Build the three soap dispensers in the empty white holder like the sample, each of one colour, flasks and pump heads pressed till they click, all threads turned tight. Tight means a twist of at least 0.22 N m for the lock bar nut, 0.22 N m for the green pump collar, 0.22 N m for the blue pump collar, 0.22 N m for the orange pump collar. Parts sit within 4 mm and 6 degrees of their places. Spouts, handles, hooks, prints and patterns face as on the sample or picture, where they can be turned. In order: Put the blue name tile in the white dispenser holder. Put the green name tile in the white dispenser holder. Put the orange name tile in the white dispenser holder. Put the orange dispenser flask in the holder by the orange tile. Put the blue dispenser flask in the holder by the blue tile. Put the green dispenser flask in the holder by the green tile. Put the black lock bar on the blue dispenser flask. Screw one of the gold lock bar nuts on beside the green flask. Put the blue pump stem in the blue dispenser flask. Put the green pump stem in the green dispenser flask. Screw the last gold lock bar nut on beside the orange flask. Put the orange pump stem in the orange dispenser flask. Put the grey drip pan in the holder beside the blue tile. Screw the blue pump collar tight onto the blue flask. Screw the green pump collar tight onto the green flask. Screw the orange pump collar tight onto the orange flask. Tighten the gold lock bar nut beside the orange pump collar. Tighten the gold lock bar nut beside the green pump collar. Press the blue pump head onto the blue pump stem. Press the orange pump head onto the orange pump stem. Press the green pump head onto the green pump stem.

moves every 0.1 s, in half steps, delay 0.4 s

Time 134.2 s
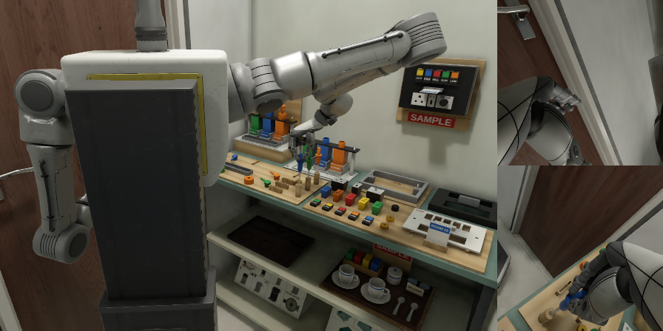C522 R546607533500600501405500532004t517540634i526559635m507561635r489543567e599507463 L367541471468410470594465506104t509510633i525388635m506387635r489387631e377629435

R504414509500532500500t500504499i500498499
R510410519500536500500t500503499
R517414532502538501500t500503499e494488469
R526422548502538501500t499502500i500499500m500499499
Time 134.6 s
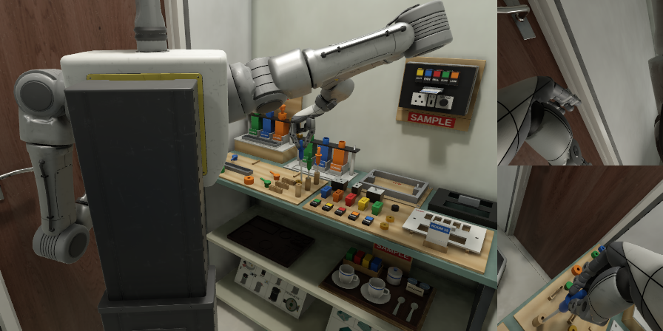C522 R546592534501600500409501541004t517540634i525560636m507561636r489544565e598500454 L367541471468410470594465506104t509510633i525388635m506387635r489387631e377629435

R532436559500538500500t499502500r500500501
R537452570500538500500t499502500r500500502
R540466577500538500500t500501500
R544480581501538498500r500500502
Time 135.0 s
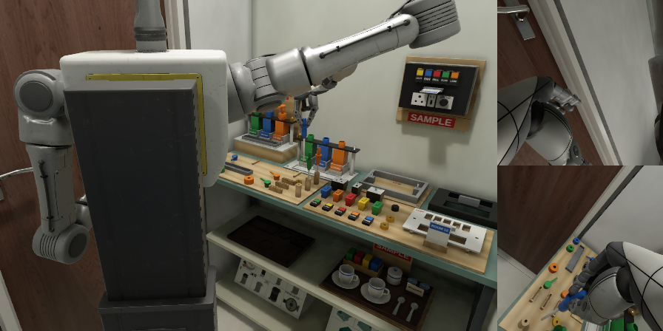C522 R549575539501600500422500562004t517540634i526560635m507561636r489544565e596496448 L367541471468410470594465506104t509510633i525388635m506387635r489387631e377629435

R546490582503538499500m500499500
R546500582503538499500t500501499
R544506581501538498500t500501499r500500501
R544508581502538496500
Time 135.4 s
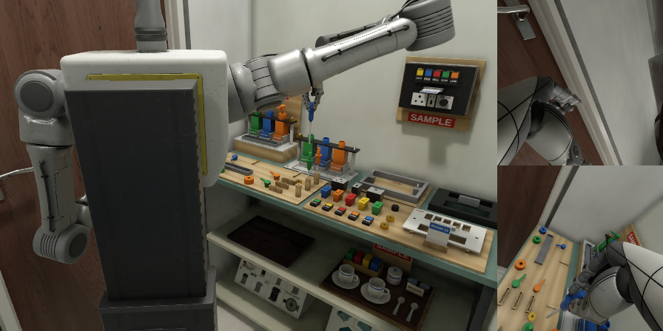C522 R558566555500600499442501582005t517539635i526560636m507561635r489544567e597497452 L367541471468410470594465506104t509510633i525388635m506387635r489387631e377629435

R545508584504538497500
R546510582504538497500
R546510582502538496500t500502500
R543516579501536498500e486534572
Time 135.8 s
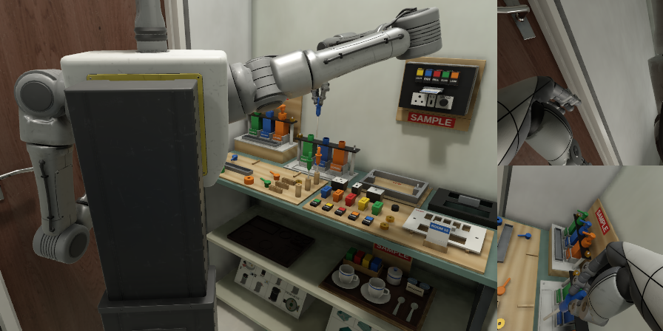C522 R569566576500600499471501596006t517538634i526560636m507561635r489544568e598505467 L367541471468410470594465506104t509510633i525388635m506387635r489387631e377629435

R537522573501534498500t500503500
R527528551502528496500t500502500
R516532529502520496500
R507522508502512496500
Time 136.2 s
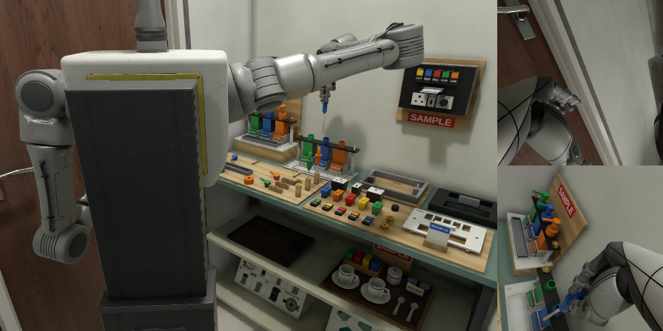C522 R578568592500600499496501600005t517538634i526560635m507561635r489544569e597511478 L367541471468410470594465506104t509510633i525388635m506387635r489387631e377629435

hold
R497500496i499500500
hold
hold
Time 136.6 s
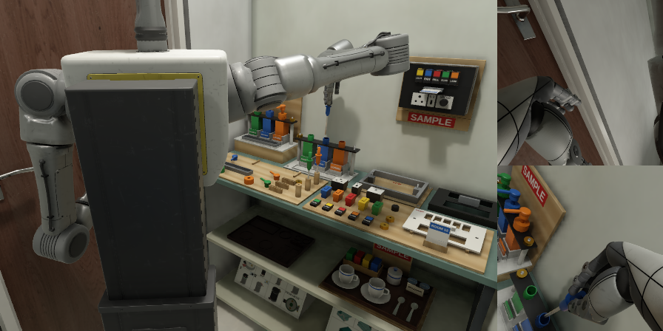C522 R584574603500600499515501599005t517539635i526560636m507561636r489544569e594517489 L367541471468410470594465506104t509510633i525388635m506387635r489387631e377629434

Rr500499501
R499502497t500501499
R501508498499500502500
R503524499
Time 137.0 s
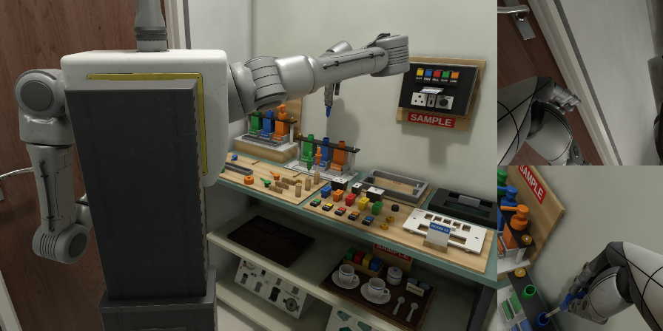C522 R584575602501600500516500599005t517539635i525560636m507561636r489544569e594518489 L367541471468410470594465506104t509510633i525388635m506387635r489387631e377629434

R501544498t500501500
R499558497
R496564498
R497564496
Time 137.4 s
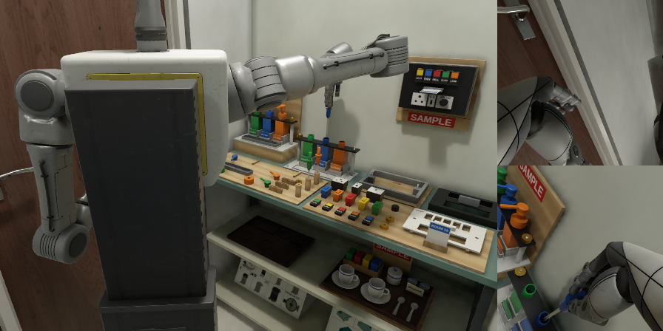C522 R584577603500600500516500599006t517539634i525560636m507561636r489543570e594518489 L367541471468410470594465506104t509510633i525388635m506387635r489387631e377629434

R497562496
R497554496
R499544497
R498534499e496512507
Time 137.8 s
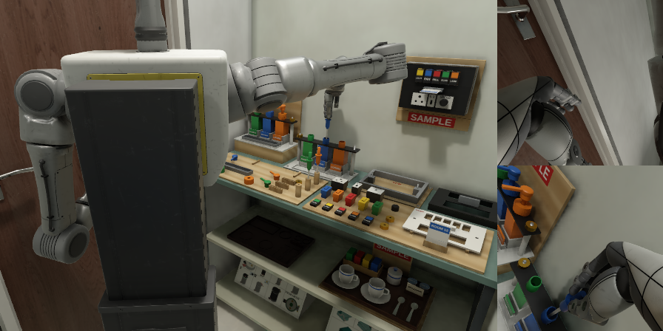C522 R584590603500600499516501599006t517538634i525560636m507561636r489543570e594523491 L367541471468410470594465506104t509510633i525388635m506387635r489387631e377629434

R496532498
R497528496
R499526497
R499520497
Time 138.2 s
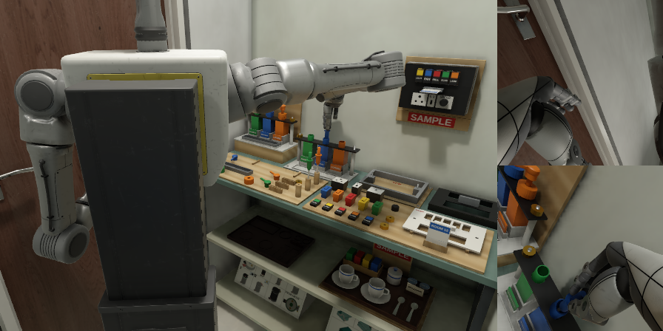C522 R584601603500600499516501599006t517538634i525560636m507561636r489543570e593529492 L367541471468410470594465506104t509510633i525388635m506387635r489387631e377629434

hold
hold
hold
hold
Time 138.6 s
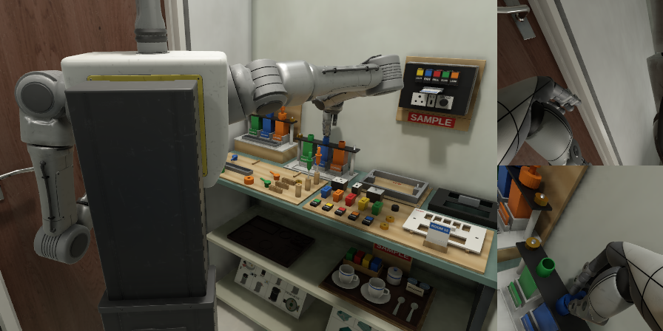C522 R585608603500600499516501599006t517538634i525560636m507561636r489543570e593532493 L367541471468410470594465506104t509510633i525388635m506387635r489387631e377629435

hold
hold
R496496498
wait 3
Rt500501500
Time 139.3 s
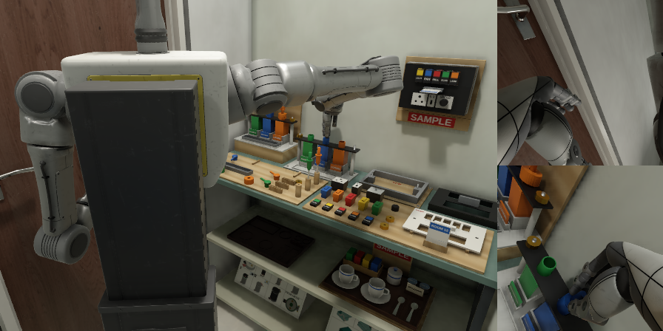C522 R584609603500600499516501599006t517538635i525560636m507561635r489543570e593532493 L367541471468410470594465506104t509510633i525388635m506387635r489387631e377629435

Rt500499500m500499500
Ri500501500m500501500
Rt500499500
Rt500499500i500502500m500502500
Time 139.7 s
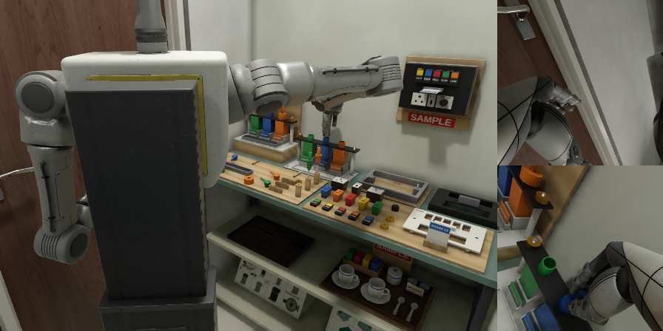C522 R584609603500600499516501599006t517538635i525560636m507561635r489543570e593532493 L367541471468410470594465506104t509510633i525388635m506387635r489387631e377629435

Rt500498500i500502500m500502500
Rt499495500i500506500m500506500
Ri500507500m500506500r500500501
hold
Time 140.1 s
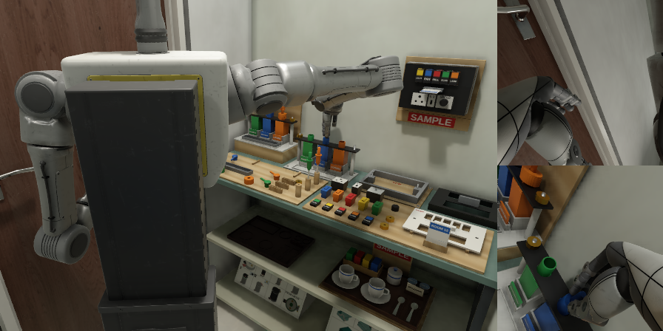C522 R584608603500600499516501599008t516537635i525561636m507561636r489543570e593532493 L367541471468410470594465506104t509510633i525388635m506387635r489387631e377629435

Rr500500501
Rr500500501
hold
hold
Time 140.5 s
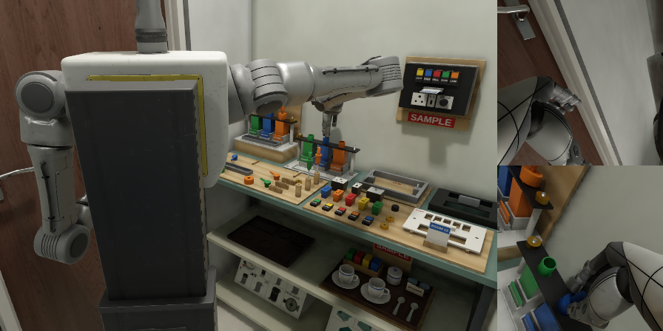C522 R584608603500600499516501599017t516533635i525566636m507567635r489543570e593532493 L367541471468410470594465506104t509510633i525388635m506387635r489387631e377629435

hold
R497496496
R497494496
R497486496
R496472498
R497458496500498500500i501501500m500501500
R497450494500496500500
R490452481500492500500
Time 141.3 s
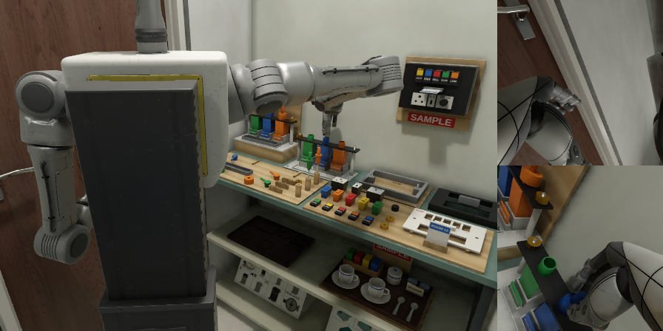C522 R584608603500600499516501599020t515532635i525569636m507568636r489543571e593532493 L367541471468410470594465506104t509510633i525388635m506387635r489387631e377629435

R480458462500488500500
R471470441500484500500
R459486421500480500500
R454496409499478502500
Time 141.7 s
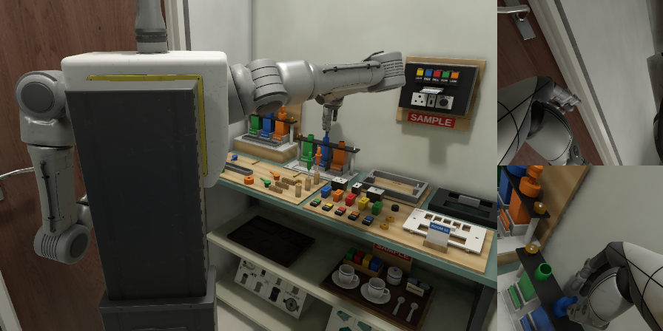C522 R584600602500600500514500599021t515532635i526570636m507569636r489543571e594527490 L367541471468410470594465506104t509510633i525388635m506387635r489387631e377629435

R454500406499478502500
R452502405499478502500
R452504405499478502500
R454504406499476502500
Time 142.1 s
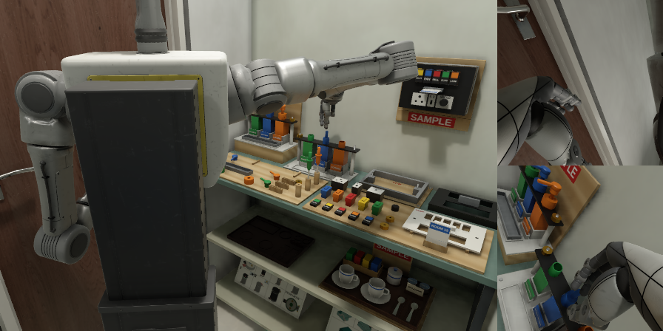C522 R578595591501600500503500600021t515532635i526570636m507569636r489543571e597521481 L367541471468410470594465506104t509510633i525388635m506387635r489387631e377629435

R454506406499476502500
R454510409499478502500
R454516413497478501500
R463522430497482501500
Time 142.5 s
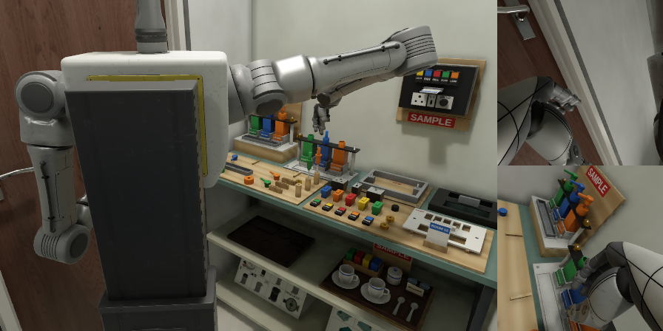C522 R568595568501600501484499599021t515532635i526570636m507569636r489543571e599510464 L367541471468410470594465506104t509510633i525388635m506387635r489387631e377629435

R478530456499488502500
R489526478499492502500
hold
hold
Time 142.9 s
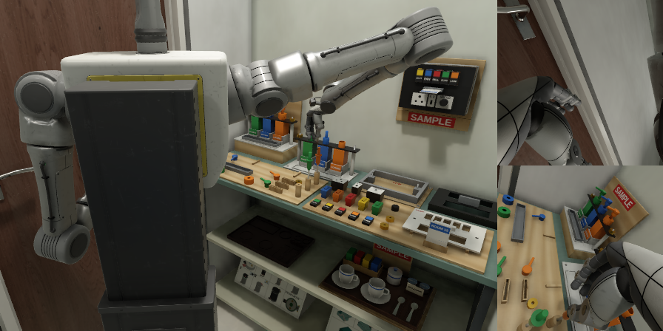C522 R560597552501600501470500595021t515532635i526570636m507569636r489543571e599504457 L367541471468410470594465506104t509510633i525388635m506387635r489387631e377629435

hold
R496510498
R496524498
R498532499
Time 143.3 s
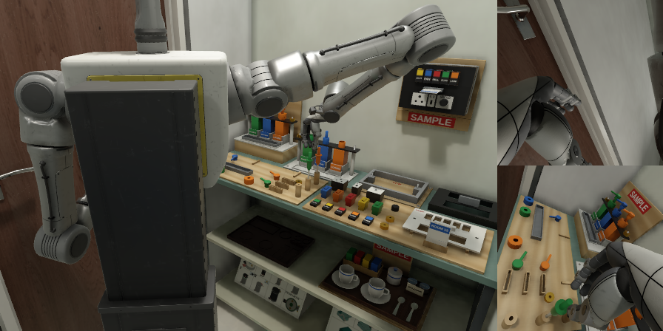C522 R557602546500600500464500593021t515532635i526570636m507569636r489543571e599504456 L367541471468410470594465506104t509510633i525388635m506387635r489387631e377629435

R499532497t501503500i500497500m500498500
R499530497t501506500i500494500m500494500
R497524496t501506500
R496514498t501505500i499494500m500494500
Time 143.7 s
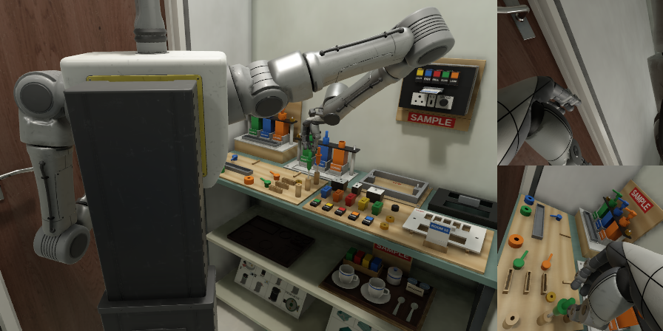C522 R557605546500600500464500593021t515532635i526570636m507569636r489543571e599506457 L367541471468410470594465506104t509510633i525388635m506387635r489387631e377629435

Rt500505499i499497499m499498499r500500499
Rt500501500i500498500m500498500r500500501
R497498496
Ri500499500m500499500r500500501
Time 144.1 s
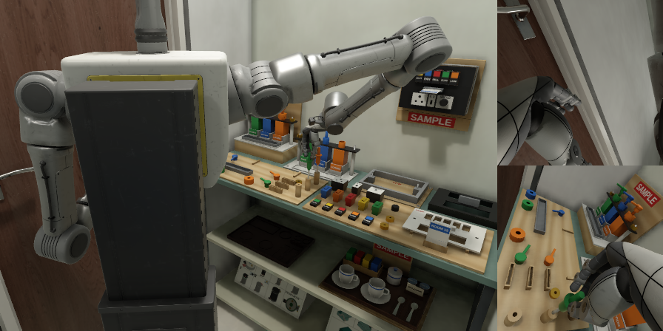C522 R557612546500600500464500593012t516537635i526565636m507565636r489543571e600510460 L367541471468410470594465506104t509510633i525388635m506387635r489387631e377629435

hold
R499494497t500501500
R499480497
R496464498t500501499
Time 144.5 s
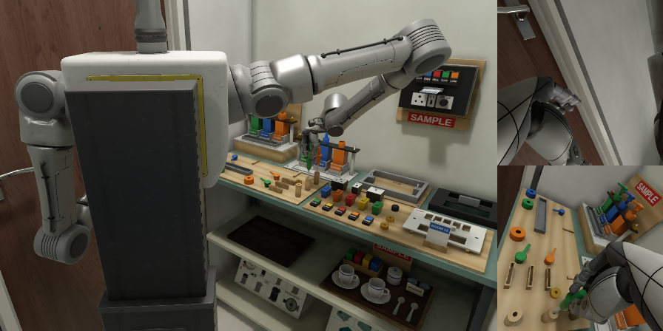C522 R557612546500600500464500593007t517539635i526562636m507562636r489543572e600511460 L367541471468410470594465506104t509510633i525388635m506387635r489387631e377629435

R496450498
R496444498t500501499
R499440502500504500500
R501438510500508500500
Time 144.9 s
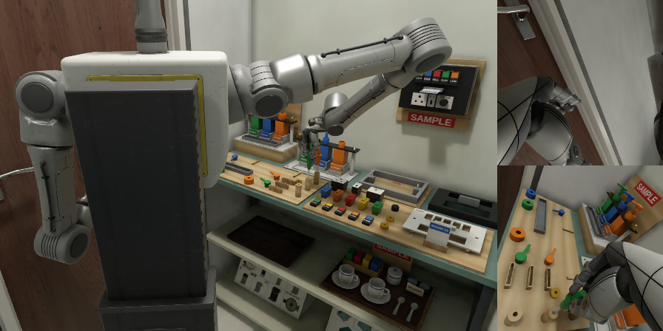C522 R557611546500600500464500593007t517539635i526562636m507562635r489543572e600510459 L367541471468410470594465506104t509510633i525388635m506387635r489387631e377629435

R506440535500512500500
R510442565500516500500
R515450588500520500500
R518458599501522498500t500502500e506540565
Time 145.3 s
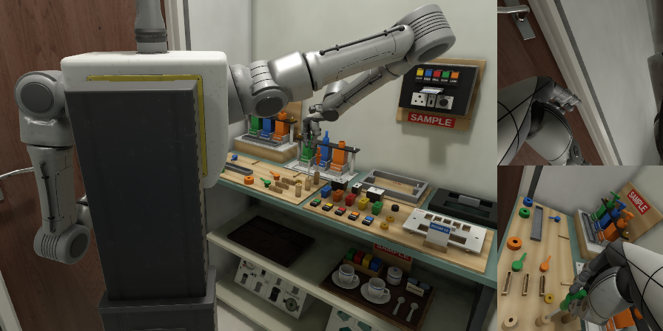C522 R557599547500600500465500594006t517539634i526562636m507562635r489543572e598503455 L367541471468410470594465506104t509510633i525388635m506387635r489387631e377629435

R519462602501522498500e502538572
R518462604501522498500
R518462601501522498500
R519462602502522496500t500501500
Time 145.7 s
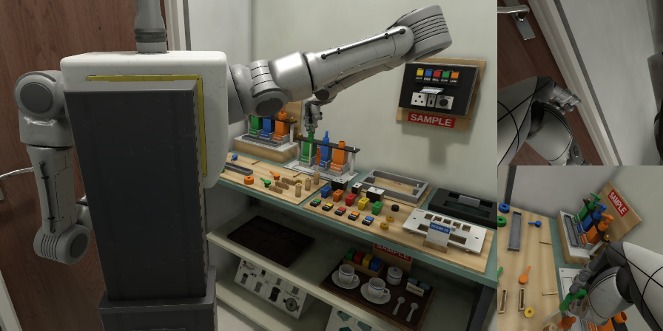C522 R559588559499600500476500597006t517539634i526562636m507562635r489543572e599505459 L367541471468410470594465506104t509510633i525388635m506387635r489387631e377629435

R518462604504522497500
R520464605503522499500
R518472599501522498500
R517482589502520496500i500499500e462524582
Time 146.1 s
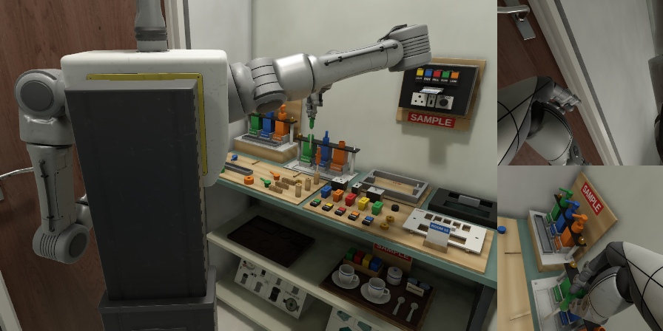C522 R564579585499600499494501600006t517540634i526562636m507562635r489543572e597515480 L367541471468410470594465506104t509510633i525388635m506387635r489387631e377629435

R513500564502516496500e469520561
R508514536504510497500e482518533
R505514512504506497500
Ri500499499
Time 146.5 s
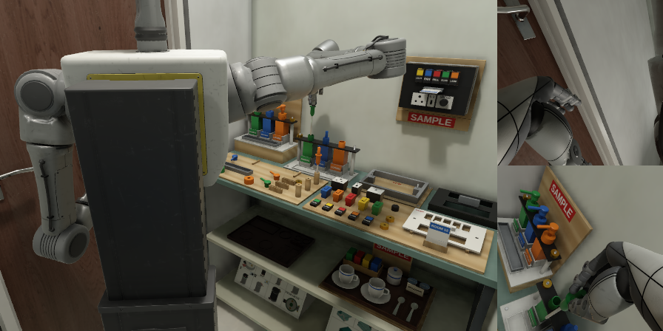C522 R567573604498600499507501600006t517539635i526562636m507562635r489543572e592520494 L367541471468410470594465506104t509510633i525388635m506387635r489387631e377629434

hold
R496498498i500499499
hold
hold
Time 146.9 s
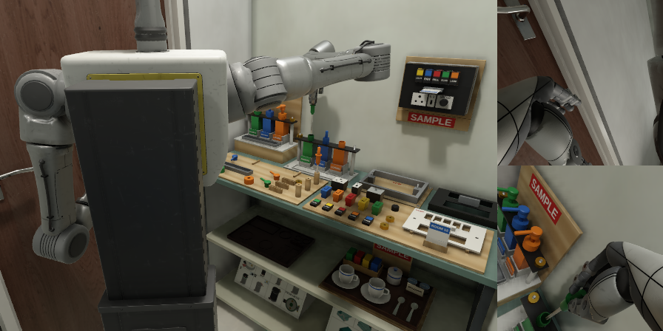C522 R569575614499600500516501599006t517539635i526562636m507562635r489543572e587523502 L367541471468410470594465506104t509510633i525388635m506387635r489387631e377629434

hold
hold
R500504496498500499500i500499500
R503516495497500496500
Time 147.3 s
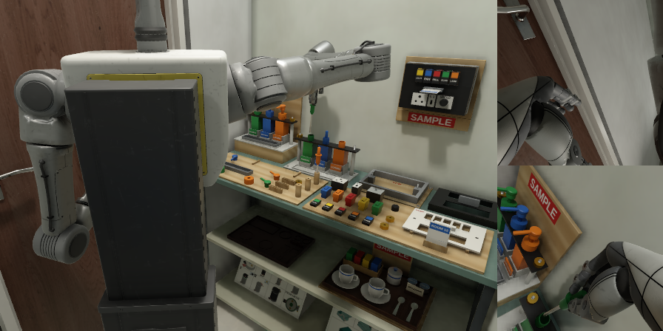C522 R569575614500600500516500599006t517539635i526561635m507562635r489543572e587524502 L367541471468410470594465506104t509510633i525388635m506387635r489387631e377629435

R502536496
R499554497i499499500
R496564498
R497566496t500501499
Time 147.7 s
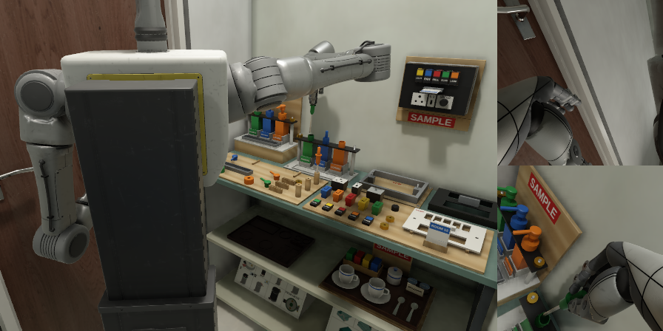C522 R569576614500600500516500599006t517539635i526561635m507562635r489543572e587524502 L367541471468410470594465506104t509510633i525388635m506387635r489387631e377629435

R499560497
R499556497
R497546496
R497536496t500502500
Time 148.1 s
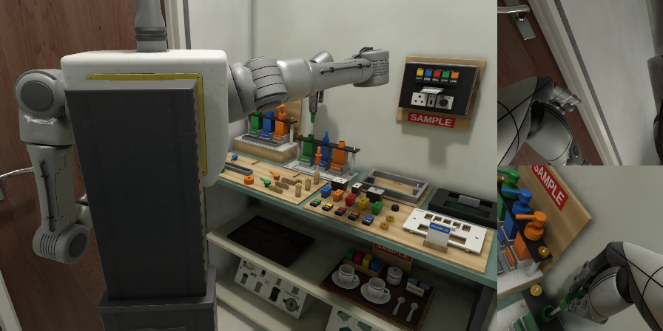C522 R570587614501600499516501599006t517539635i525561635m507562635r489543572e587529503 L367541471468410470594465506104t509510633i525388635m506387635r489387631e377629435

R496532498
R498530499e494512506
R499528497
R499522497
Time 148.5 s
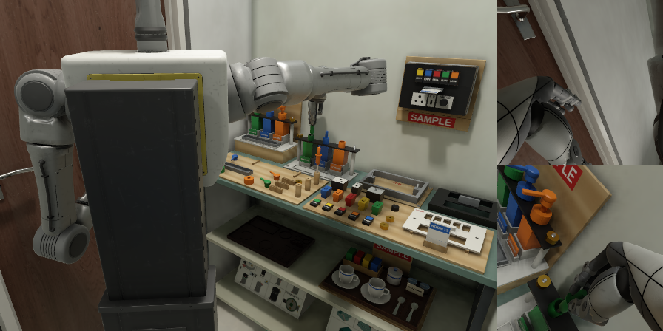C522 R570599614501600499516501599006t517539634i525561635m507562635r489543572e587535503 L367541471468410470594465506104t509510633i525388635m506387635r489387631e377629435

R497514496m501499499
hold
hold
Ri501500500m500499500
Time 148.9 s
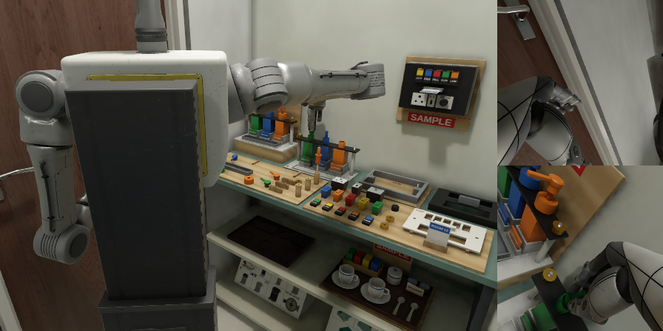C522 R570607614501600499516501599006t517540634i525561635m507562635r489543572e586538504 L367541471468410470594465506104t509510633i525388635m506387635r489387631e377629435

hold
Rt500500499i500502500m499500500
Rt499495499i500506500m499505500
Rt499492499i500508500m499508500
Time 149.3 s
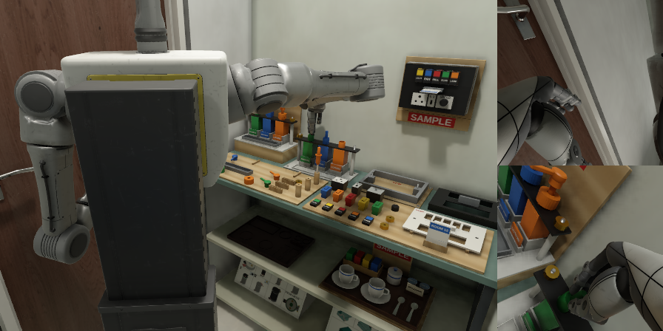C522 R570609614501600499516501599006t517540634i525561635m508562635r489543572e586539504 L367541471468410470594465506104t509510633i525388635m506387635r489387631e377629435

Rt499493500i500506500
Ri500502500m500503500
Rt500499501
hold
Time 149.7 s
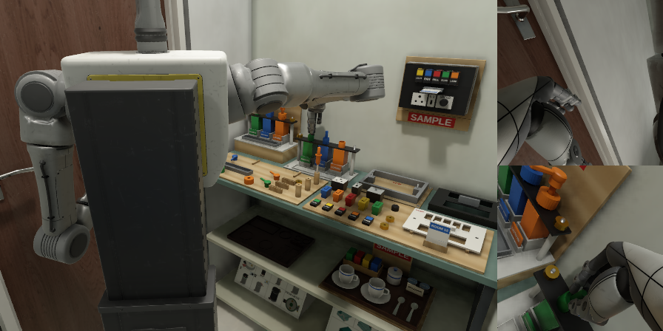C522 R570609614501600499516501599008t517539634i526563635m507563635r489543572e586539504 L367541471468410470594465506104t509510633i525388635m506387635r489387631e377629435

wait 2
R498494499
R498490499
R497478496
R497464496t500499500i500502500m500501500
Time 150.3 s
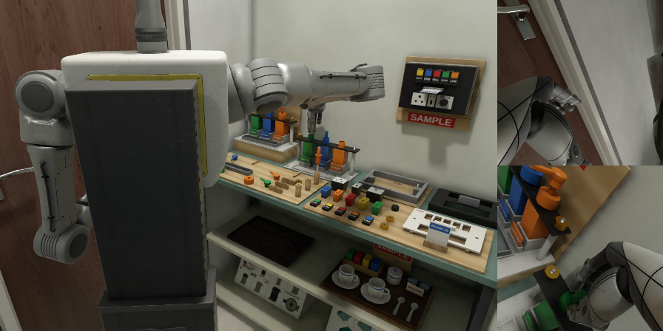C522 R570609614501600499516501599021t515532634i526568635m507569635r489543572e586539504 L367541471468410470594465506104t509510633i525388635m506387635r489387631e377629435

R498452495t499495500i500505500m500505500
R496448491t499493500i500507500m500507500
R489458478500502500500
R484474462500504500500
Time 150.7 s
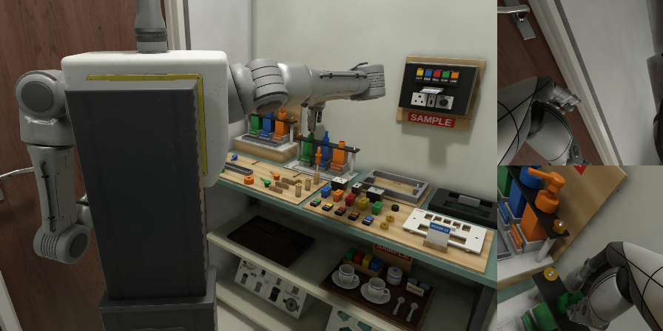C522 R570606614501600499516501599020t515532634i526568635m507569635r489543572e586538504 L367541471468410470594465506104t509510633i525388635m506387635r489387631e377629435

R479502443499504502500
R473524428499506502500
R470544422500506500500
R468552421500506500500
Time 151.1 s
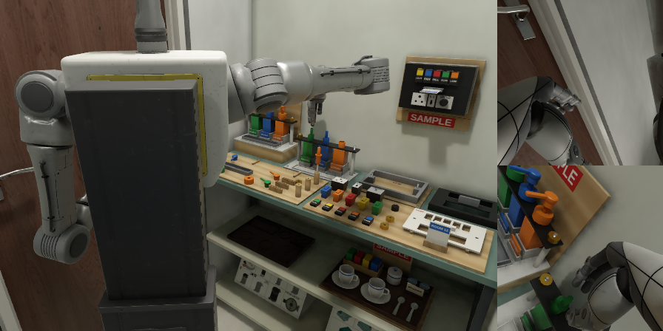C522 R569597611501600500517500599034t514526634i526575635m507576635r489543572e588533501 L367541471468410470594465506104t509510633i525388635m506387635r489387631e377629435

R466558420499506502500e516508467
R469558419499506502500
R469558419499506502500
R469558419499506502500
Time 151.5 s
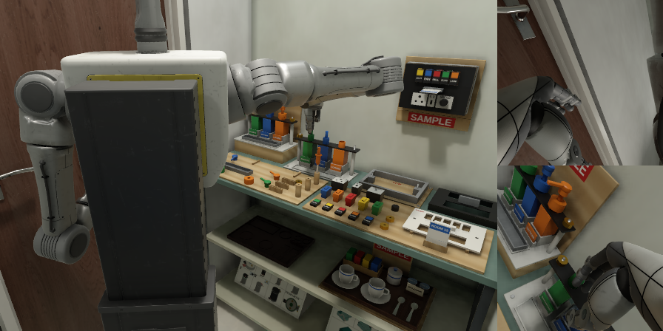C522 R564603596501600500521500598034t514525634i526576635m507576635r489543572e593532492 L367541471468410470594465506104t509510633i525388635m506387635r489387631e377629435

R468558421500506500500
R468560421500506500500
R472562427499506502500
R475562438499506502500
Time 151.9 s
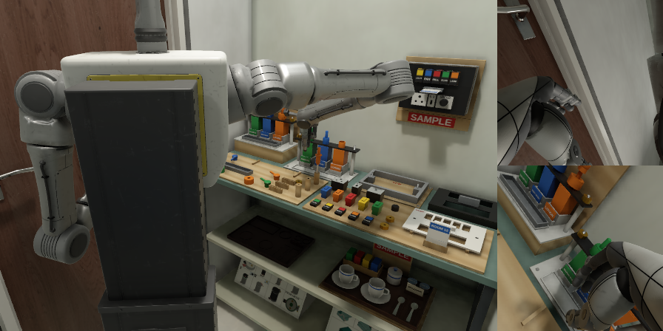C522 R557616579501600500526500597034t514525634i526576635m507576635r489543572e597535484 L367541471468410470594465506104t509510633i525388635m506387635r489387631e377629435

R482554458
R492540477498504499500
R498520492
R497504496500500500500
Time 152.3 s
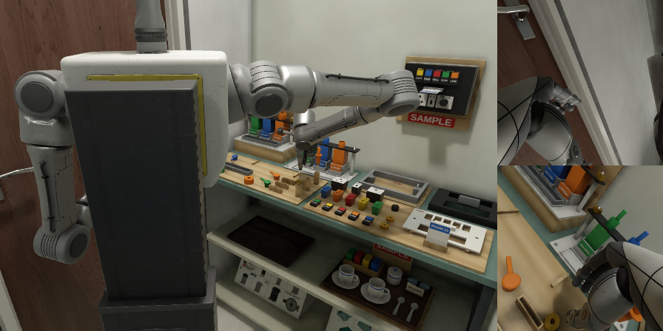C522 R552629563500600500531500595034t514525634i526576635m507576635r489543572e598542478 L367541471468410470594465506104t509510633i525388635m506387635r489387631e377629435

hold
hold
R497506501
R496516503e495510509
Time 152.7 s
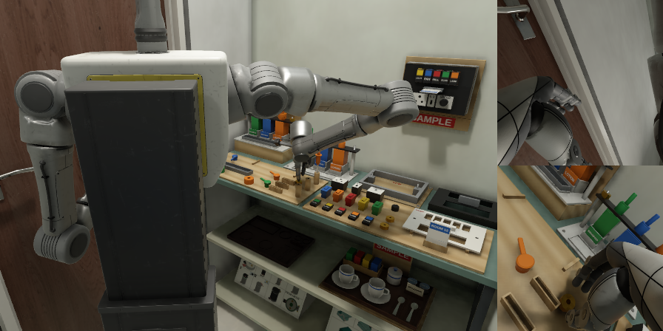C522 R550637559500600500533500594034t514525634i526576635m507576635r489543572e598548477 L367541471468410470594465506104t509510633i525388635m506387635r489387631e377629435

R497522501
R498524499t501503500i500498500m500498500
R499524497t501506500i500495500m500495500
R499518497t501506500
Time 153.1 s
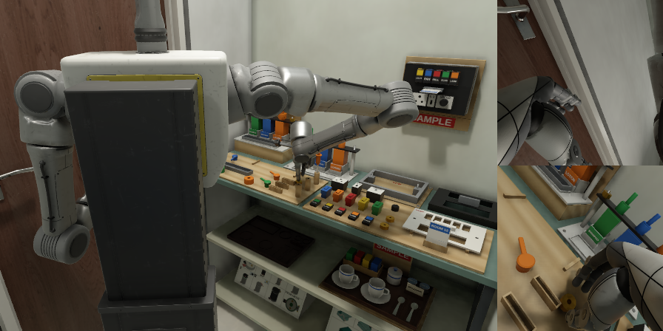C522 R550638559500600500532500595034t514525634i526576635m507576635r489543572e598549477 L367541471468410470594465506104t509510633i525388635m506387635r489387631e377629435

R496508498t501505500i500495500m500495500
Rt501504500i500495500m500495500
Rt501504500i500495500m500495500
R499498497t500502499i499499499m500499499
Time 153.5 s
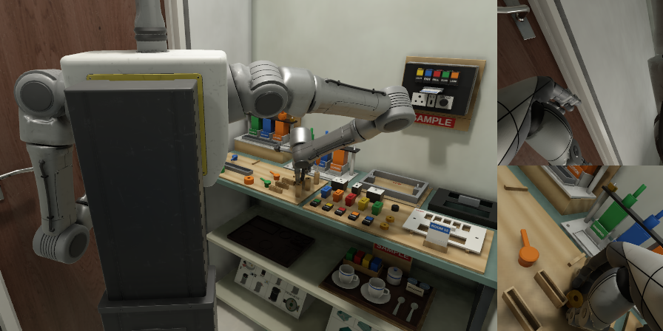C522 R550643559500600500532500595028t515529634i526573635m507573635r489543572e597552478 L367541471468410470594465506104t509510633i525388635m506387635r489387631e377629435

Rt501508498i499497499m500498499r500500498
Rt501514496i499495498m500496498r500500497
Rt501515495i499493498m500494497r500500497
R501498498t501514496i499492498m500493497r500500497
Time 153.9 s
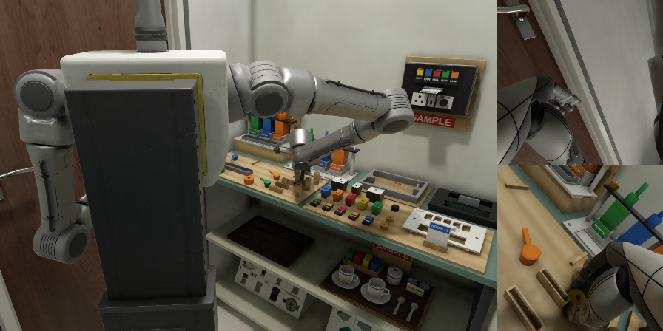C522 R550644559500600500532500595021t515531635i526568636m507569636r489543572e597553478 L367541471468410470594465506104t509510633i525388635m506387635r489387631e377629435

Rt501513496r500500497
Rt501513497r500500497
Rt501513497r500500497
Rt501513496r500501497
